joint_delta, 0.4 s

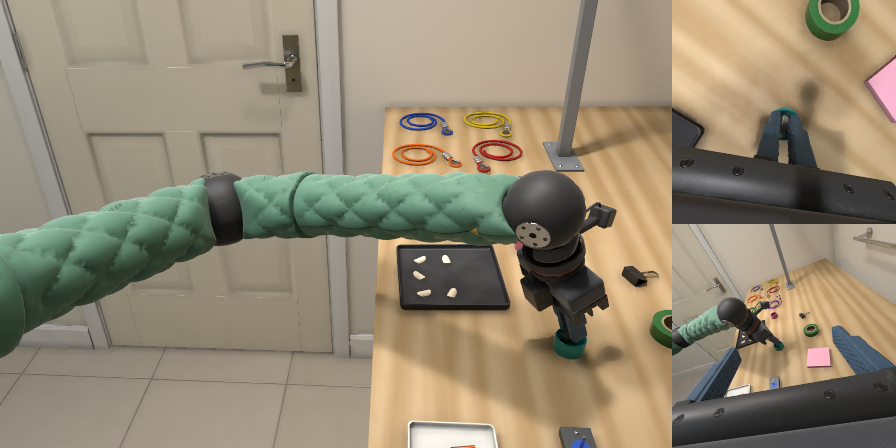R joints 50 57 -25 123 -92 52 5, 731 -230 288, 57 77 -29, 78 -61 -11, 110. L joints 72 33 -67 104 -119 92 51, 833 57 38, 35 -9 -93, -23 -97 0, 11. Torso joints 582. Camera 264 -307 584, 43 73 -53, 85 -53 -4

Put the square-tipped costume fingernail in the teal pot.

L500496499499499501502513
